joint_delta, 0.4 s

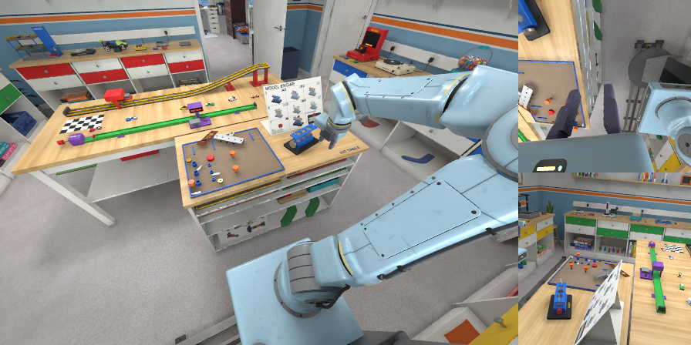R joints 110 29 97 118 -62 73 -119, 369 -246 310, 13 -17 -98, -97 -23 -9, 36. Torso joints 474. Base. Camera 13 157 699, 62 -24 -75, -35 -93 0

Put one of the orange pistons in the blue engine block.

R318470413601393312732500
